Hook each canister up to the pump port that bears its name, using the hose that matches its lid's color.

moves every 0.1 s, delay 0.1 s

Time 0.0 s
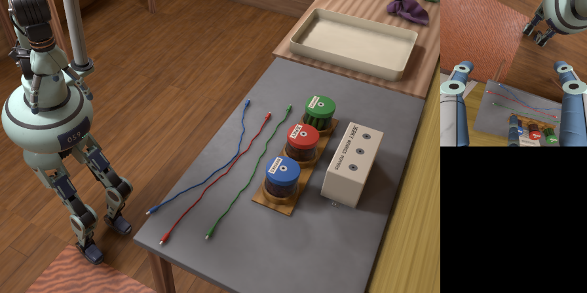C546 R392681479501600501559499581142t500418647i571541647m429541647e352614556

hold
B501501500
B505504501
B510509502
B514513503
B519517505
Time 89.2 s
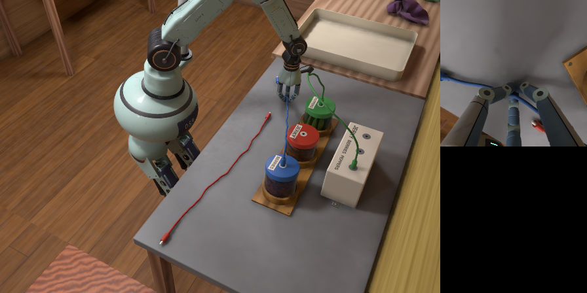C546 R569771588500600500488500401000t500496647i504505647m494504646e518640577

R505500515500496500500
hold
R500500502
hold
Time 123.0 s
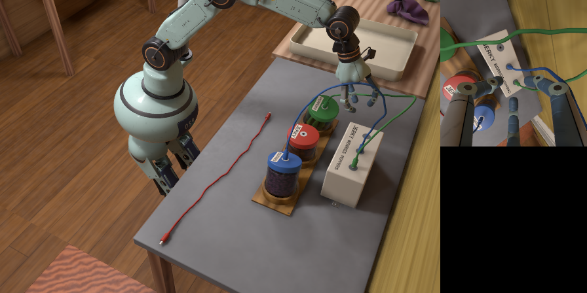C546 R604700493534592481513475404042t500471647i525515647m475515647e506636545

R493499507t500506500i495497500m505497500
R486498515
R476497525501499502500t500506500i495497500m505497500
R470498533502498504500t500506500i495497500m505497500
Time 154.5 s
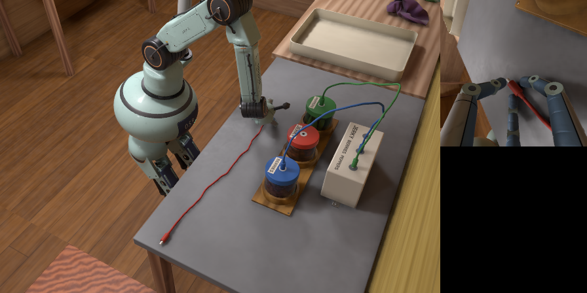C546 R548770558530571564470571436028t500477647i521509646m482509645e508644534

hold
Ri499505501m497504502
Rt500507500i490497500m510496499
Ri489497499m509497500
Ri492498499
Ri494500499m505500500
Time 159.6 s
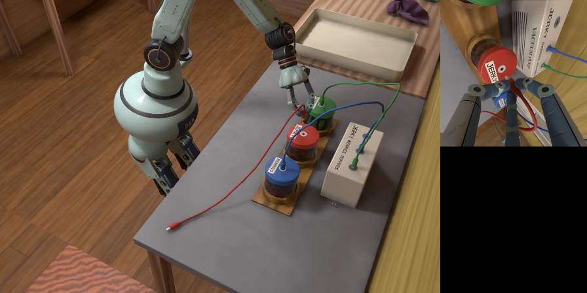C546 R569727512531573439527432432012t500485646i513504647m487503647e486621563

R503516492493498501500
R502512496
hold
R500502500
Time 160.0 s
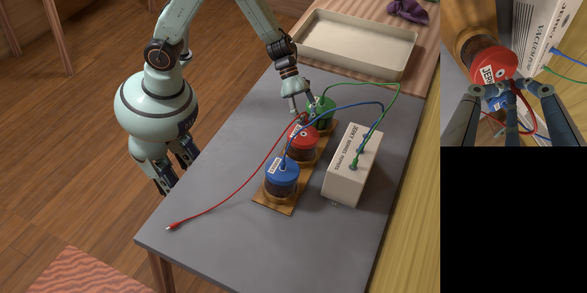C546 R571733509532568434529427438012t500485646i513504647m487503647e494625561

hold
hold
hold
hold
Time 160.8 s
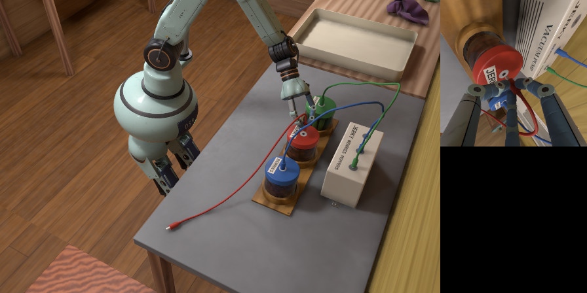C546 R570736508527569432534428440012t500485646i513504647m487503647e497626561

R500507500
R500506500
R500504500
hold
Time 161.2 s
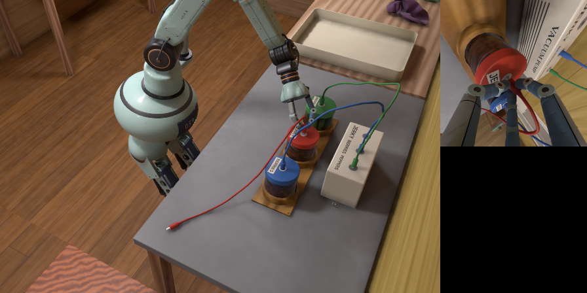C546 R570738509527568432534427441012t500485646i513504647m487503647e500628560

Rt500500501
hold
R500502499501500501500
R500501499507500504500t500499500
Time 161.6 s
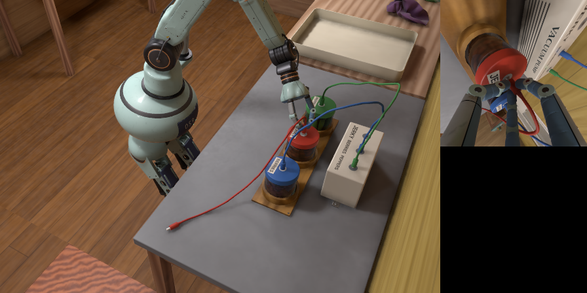C546 R570738509527568432535427440012t500485647i513504647m487503647e500628560

R500501498515500506500
R500501498518501507500
R501501498518500507500
R501501498518500507500
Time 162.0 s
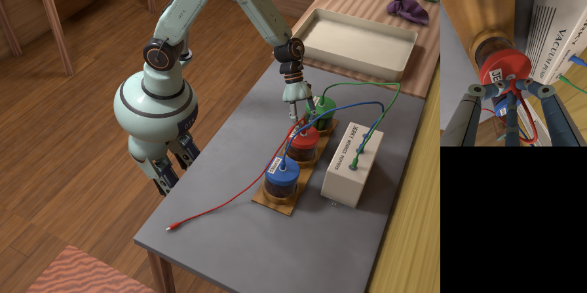C546 R570739508520583447540444427013t500484647i512506647m487504647e497627558

R501502498517500507500
R501503499511500504500
hold
hold
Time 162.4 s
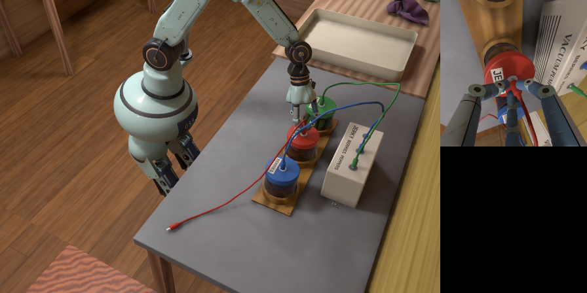C546 R570739508514592464543462418013t500484647i512506647m487504647e497627555

R500503501501500501500
hold
hold
R500500499504500502500i490496495m511497495
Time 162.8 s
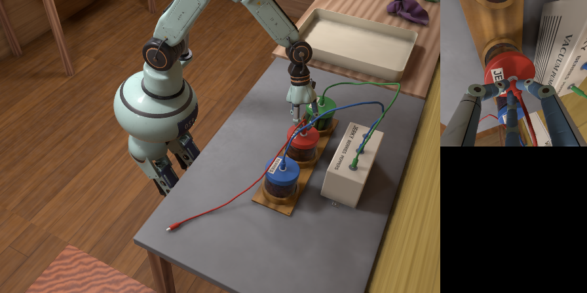C546 R570739508514593465543463418013t500484647i512506647m486504647e497628555

R500497497508500503500i496499499m504499499
R502495496511500505500t500499500i501501500m499501500
R502493495514500506500t500496500i502502500m498503500
R502492495515500506500t500494500i504503499m496504499
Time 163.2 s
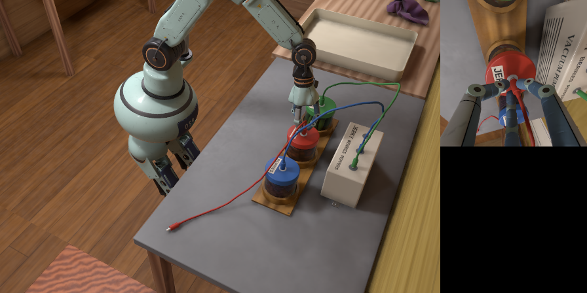C546 R570737508507598480546479413017t500483647i514507648m484504648e499630551

R502493495515500506500t500496500i506505499m495507499
R502494496512500505500i504503499m496505499
R501496498509500503500m499503500
R500498499
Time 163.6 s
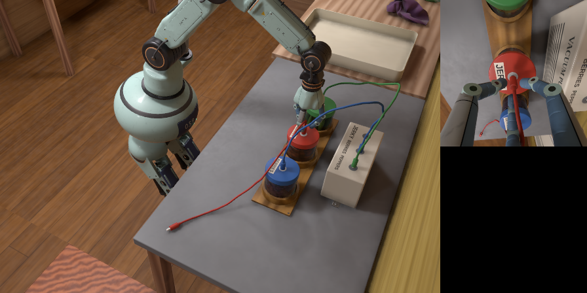C546 R571734507501600497546497412027t500479647i519510646m481509646e502633546

Rm501501500
R500500500500500501500i499500500
hold
hold
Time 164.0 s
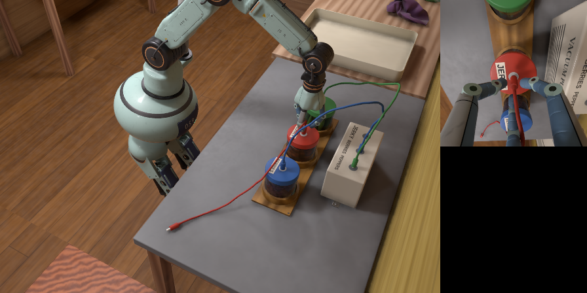C546 R571734507499600500547500411027t500479647i519511646m482510646e503634545

hold
R501500499t500505500i496498500m504498500
R501501498
Rt500505500i496498500m504498500
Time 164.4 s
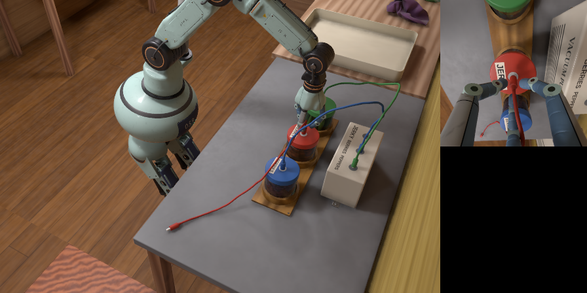C546 R571734506499600500547500411022t500481647i516510646m483510647e503634545

Rt500505500i496498500m504498500
Rt500505500i496498500m504498500
Rt500505500i496497500m504498500
Rt500505500i496497500m504497500
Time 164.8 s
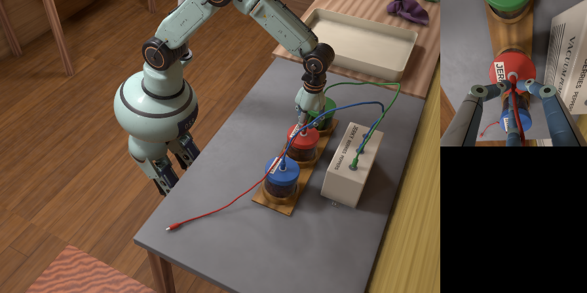C546 R571734506499600500547500411011t500487647i512507647m488507647e503635545

Rt500505500i496497500m504497500
Rt500500499i496498500m503499500
Rt500506497i494496497m507496496
Rt500509496i491495495m510494494
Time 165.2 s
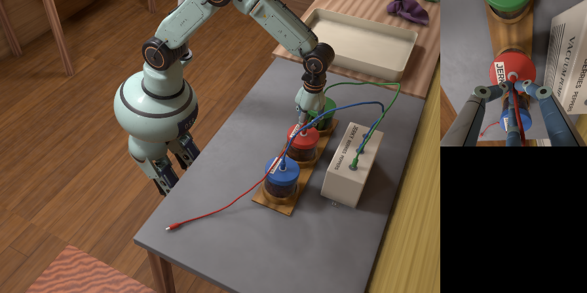C546 R571734506499600500547500411006t500490647i509505647m490506648e503635545

Rt500509496i490495494m511494494
Rt500509496i489494494m512493494
R500501501t500510496i488493493m513492493
R499501502t500510495i487493492m514492492
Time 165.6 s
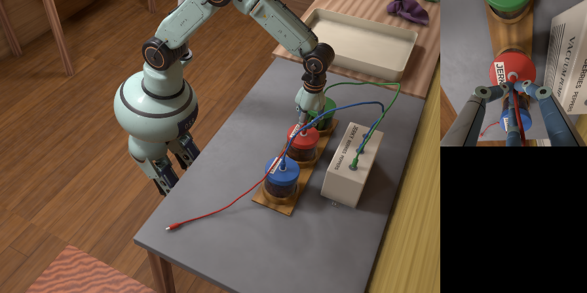C546 R571734506499600500547500411003t500492646i508505647m490506647e503635545

R499505502t500511494i486492491m515491490
R500508501t500512494i485491490m516490490
R500511501t500512493i484490489m517489489
R500514501t500513493i483489489m518489488
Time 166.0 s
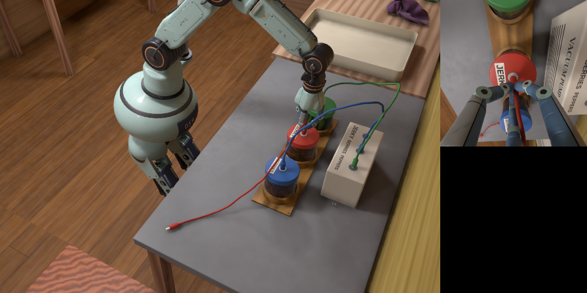C546 R571735507500600499546499411003t500493646i508506647m491506647e503634545

R500516501t500514492i482489488m519488487
R499517500i481488487m520487487
R499511499t500515492m521487486
R499505499t500515491i480487486m522486485
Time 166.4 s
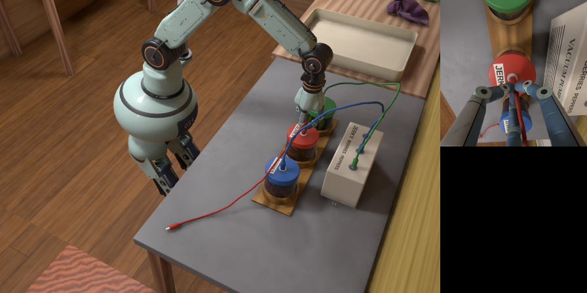C546 R571735507501600499547499411003t500493645i508506646m491507647e504635545

R499504500t500516491i479486485m523486484
Rt500517490i478486484m523485483
Rt500518489i477486483m524485482
Rt500519489i476485482m525484481
R499504500t500520488i475485481m526484480
R499502501i474484479m527483479
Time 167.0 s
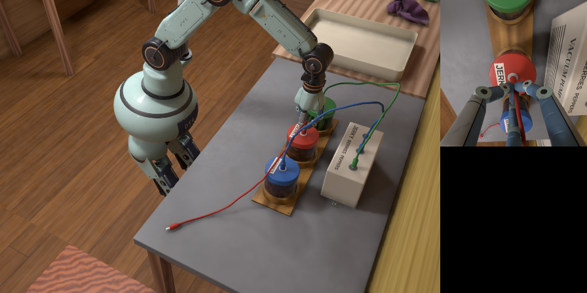C546 R571735507500600499546499411003t500493646i508506646m491507647e503634545

R499501502t500521487i473483479m528482478
R499505502t500522486i472483478m529482477
R499509501i472482476m530481476
R499513501t500523485i471482475m530481475
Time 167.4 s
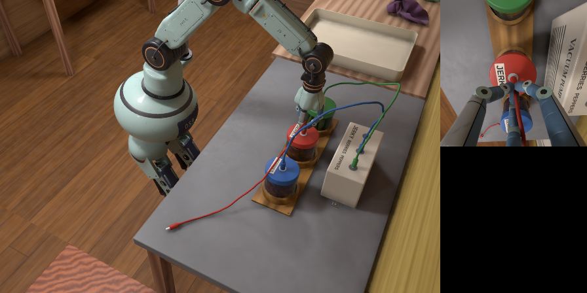C546 R571735507500600499546499411002t500494646i508506646m491507647e503634545

R499517500t500523484i470481474m531480474
R499519500501500501500t500524484m532480473
R499517499t500524483i469482473m532480472
R499511499t500525483i468481472m533479471
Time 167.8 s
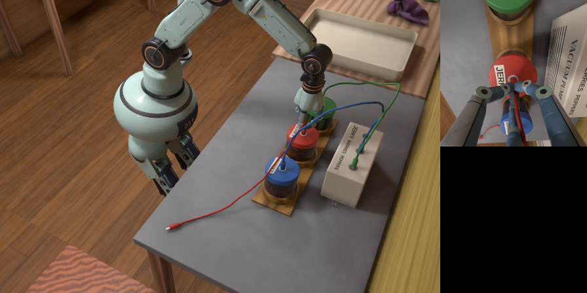C546 R571736508501600499546499411001t500494645i508505646m491507646e504634545

R499504499
R499502499
Rt500526482i468481471m534479470
R499503500
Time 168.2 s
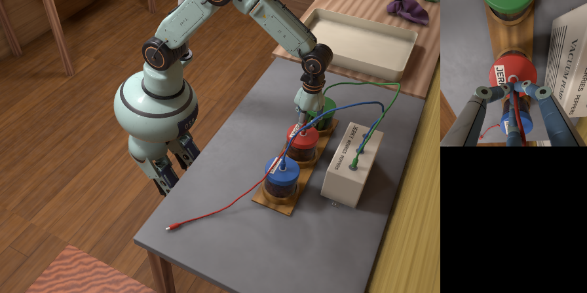C546 R571736508500600500546499411002t500494646i507504646m491507647e503634545

R499503499
hold
hold
Rt500526482m533479470
Rt500517488i477486481m525484480
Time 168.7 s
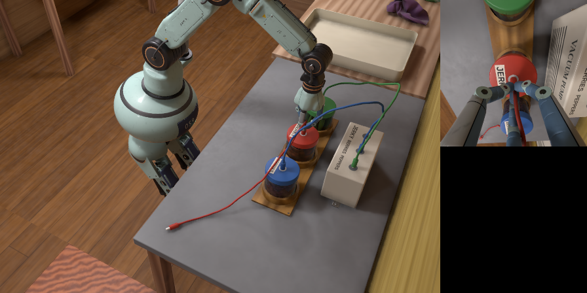C546 R571736508500600500546499411002t500494646i507505646m491507647e503634545

Rt500499497i495497494m506495494
Rt500486501i510505500m492503500
Rt500485501i512508501m490505500
Rt500486502i512509502m488506501
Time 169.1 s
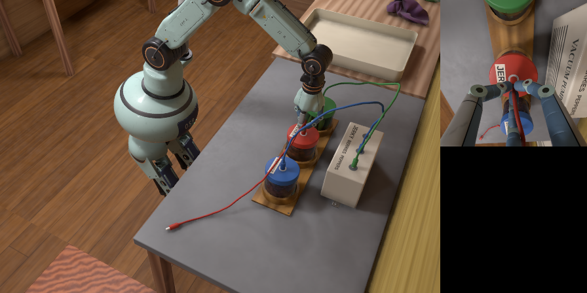C546 R571736507500600500546500411012t500485646i512506645m488507645e503634545

Rt500495501i506504501m494503501
Ri501501500m498501500
Rt500502500m501500500
hold
R500498500
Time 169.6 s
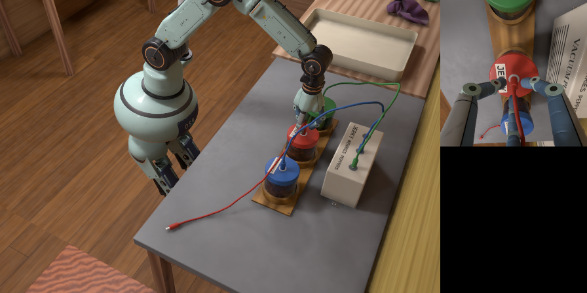C546 R571736507500600500546500411029t500478647i520512646m480511646e503635545

R500495501
R499491502
R499482506
R499473510499499500500
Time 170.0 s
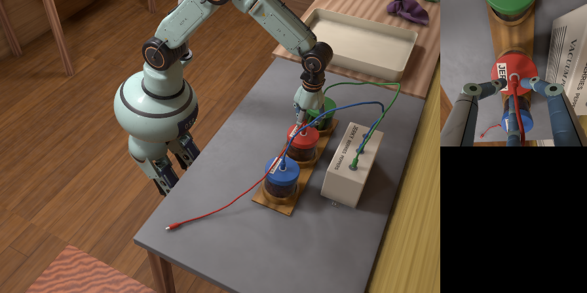C546 R571733508500600500546500411028t500478647i519512646m481511646e503634546

R503466512498496499500
R509462512496493498500
R518466505495490497500
R525475496494488497500
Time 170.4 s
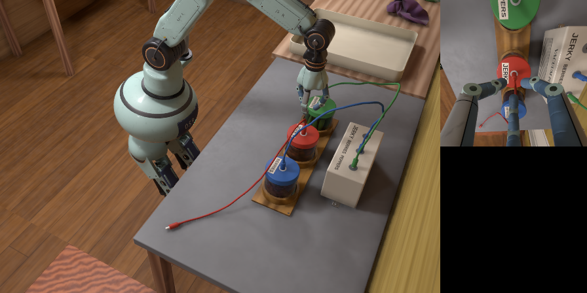C546 R573718513503600495553495415028t500478647i519511646m481511646e498629551

R528488484494487497500
R528499474494487496500
R523509467494488496500
R518514465493488496500
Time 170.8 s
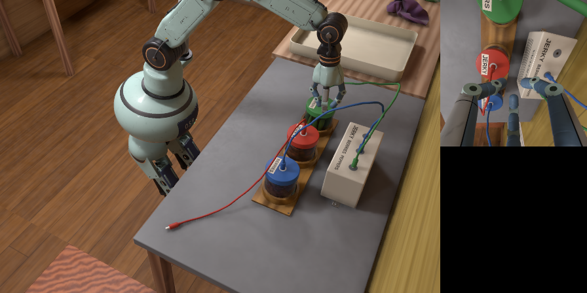C546 R585714504509599488568485428028t500478647i519512646m481511646e502632549

R513519462493487496500
R508521462493487495500
R506521462493487495500
R506521463493488496500
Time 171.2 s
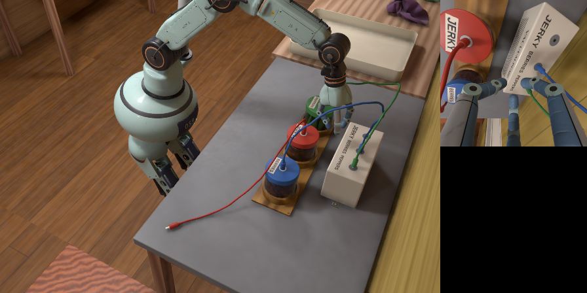C546 R591722488519596481579474445028t500478647i519512646m481511646e507638543

R509518467495491497500
R511515471497494498500
R513511478498497499500
R515507483
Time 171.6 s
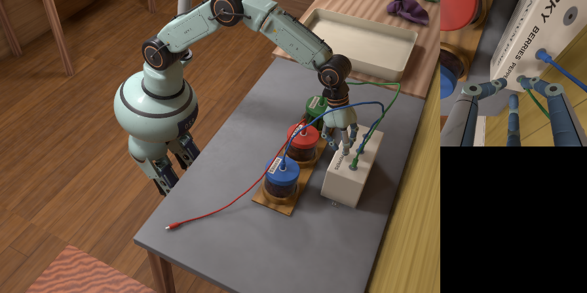C546 R595729474524594477584468456028t500478647i519512646m481511646e510645535

R517504487
R517503490
R513502493
R508501496
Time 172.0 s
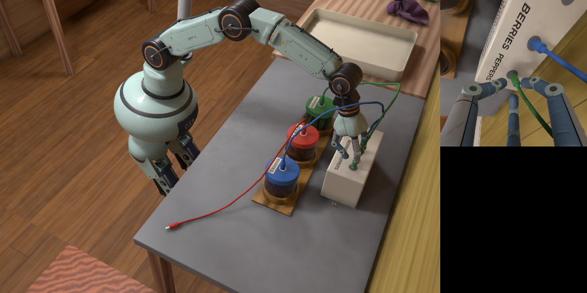C546 R602731468525594477584468457028t500478647i519512646m481511646e516654531

R504500499
hold
R500500500
hold
Rt500506500i496498500m504498500
R501500501
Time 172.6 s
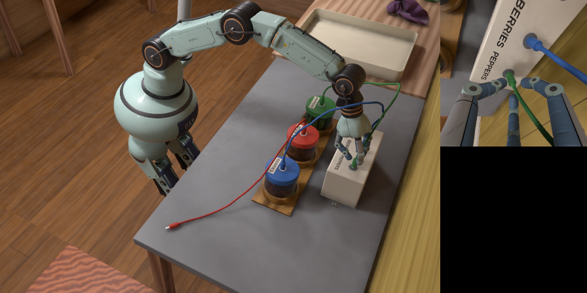C546 R604731468525594477584467457028t500478647i519512646m481511646e517657530

R502500501t500506500i496498500m504497500
Rt500506500i496497500m504497500
Rt500503500i496497500m504497500
Rt500499499i496497500m504498500
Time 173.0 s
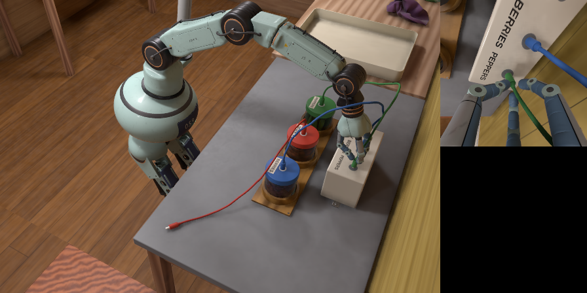C546 R604731468525594477584467457017t500485647i515509646m485508647e518657530

Ri496498500m504498500
Rt500499500i496498500m504498500
Ri496498500m504497500
Rt500499500i495497500m505497500
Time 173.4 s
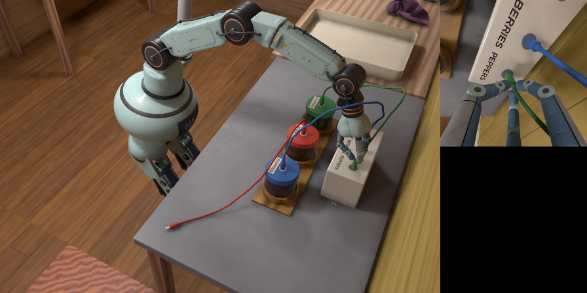C546 R604731468525594477584467457010t500485646i510506647m490506647e518657530

Rt500501500i499499500m501499500
Rt500512495i486492491m514492491
R500501500t500522488i474485479m526486479
Rt500526483i466482469m534482469
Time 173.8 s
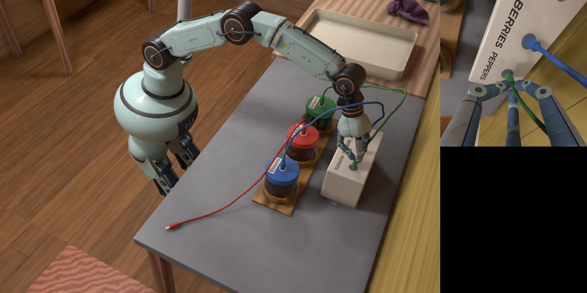C546 R604731468525594477584467457005t500488646i509504647m491503647e518657530

hold
hold
hold
hold
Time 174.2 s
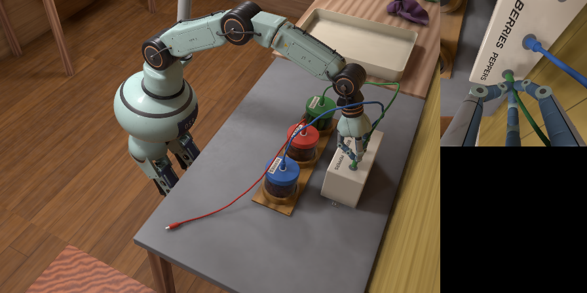C546 R604731468525594477584467457003t500489645i509503646m492503646e518657530

hold
hold
hold
hold
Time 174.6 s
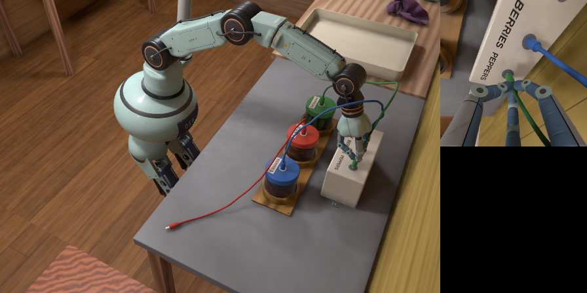C546 R604731468525594477584468457003t500489645i509503646m492503646e518657530

hold
hold
R499501499
R498502498
R499505497
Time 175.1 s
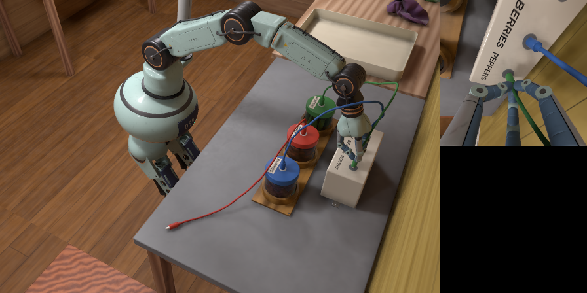C546 R604731468525594477584467457003t500489645i509503646m492503646e518657530

R501509498
R502512499
R502514499m533482470
R502516498
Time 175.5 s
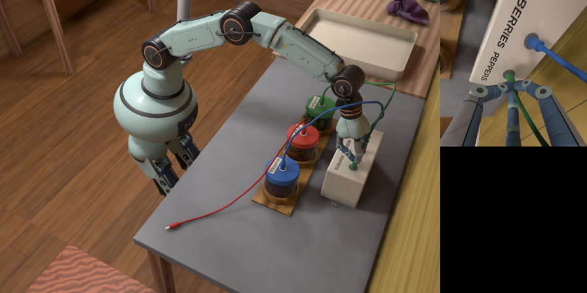C546 R604733468525594477584467457003t500490645i509504646m492503646e518657530

R503514498
R502508498
R502502499
R501501499
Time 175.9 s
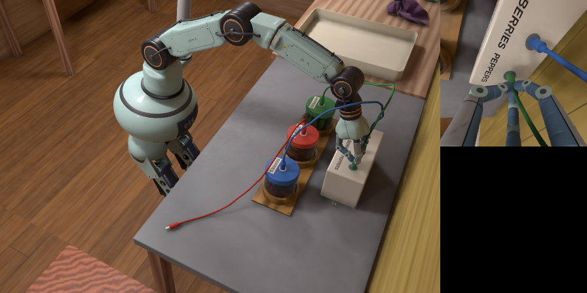C546 R604733468525594477584467457003t500490644i509504646m492503646e518658530

R501501499
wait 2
Rt500521487i470484474m530484474
Rt500508495i484492488m515493488
Rt500493501i503504498m495504498
Rt500487502i511508500m488508500
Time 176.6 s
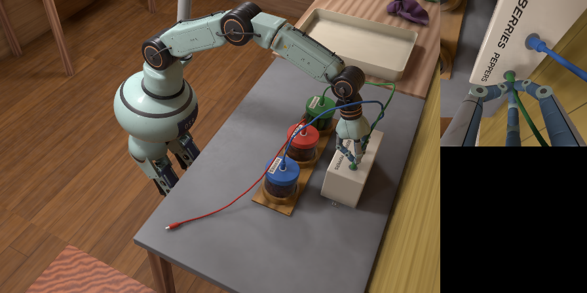C546 R604733468525594477584467457004t500489644i509504646m492503646e518657530

Rt500486503i513509502m487509502
Rt500490502i509506502
Rt500498501i503502501m496502501
Rt500501500m499500500
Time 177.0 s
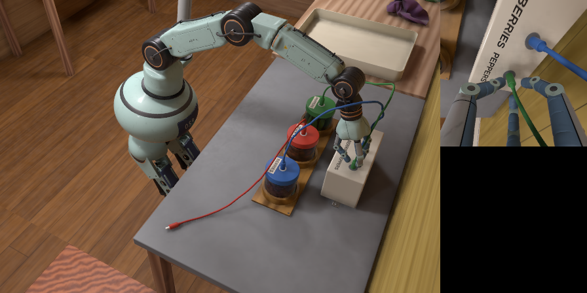C546 R604733467525594477584467457032t500475647i520512647m479512647e518658530

Rm501500500
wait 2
R500499500
R500498500
R500496500
R498495501
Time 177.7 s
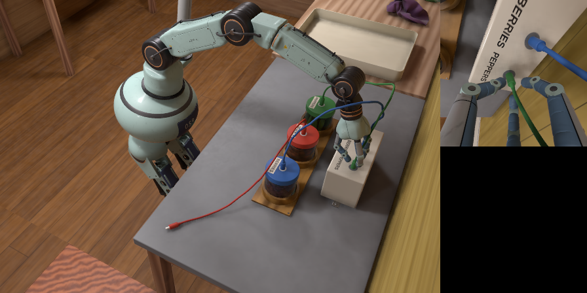C546 R604733467525594477584467457031t500477647i520512647m480512647e518657530

R495496502
R492496504
R489496507
R485495511
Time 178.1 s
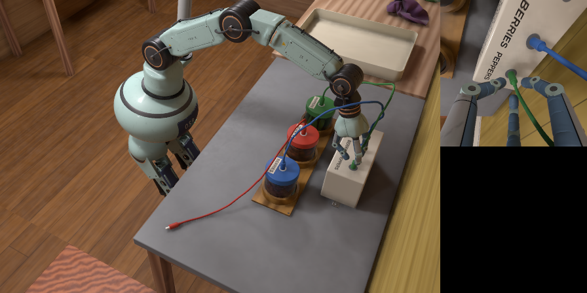C546 R602731468525594477584467457031t500477647i520512647m480512647e516654531

R483494515
R483491522
R484487529
R485483535
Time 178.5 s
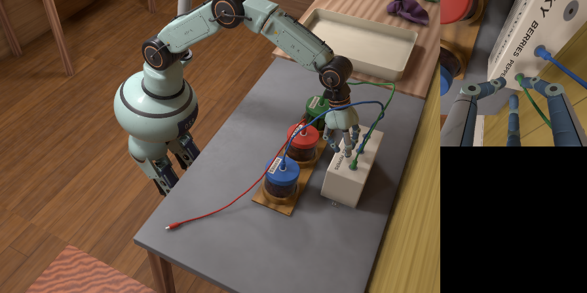C546 R595728475525594477584467457031t500477647i520512647m480512647e510645536

R487479539
R488476540
R486475539
R481475537
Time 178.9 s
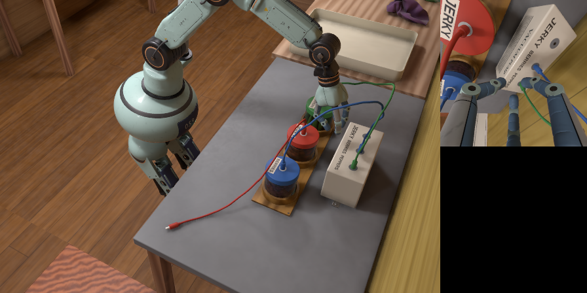C546 R589719491525594476584467457031t500477647i520512647m480512647e501633546

R477477532
R478481525
R483487516
R491493508
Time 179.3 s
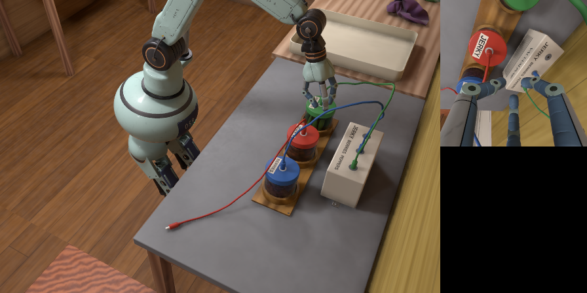C546 R579709506525594476584467457031t500477647i520512647m480512647e488622556

R497497503
hold
hold
R492499502
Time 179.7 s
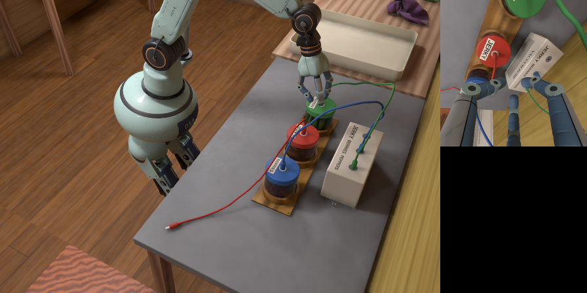C546 R577708508525594477584467457031t500477647i520512647m480512647e487622557

R483497504
R469494507500498502500
R458493508501497505500
R451494506501495508500
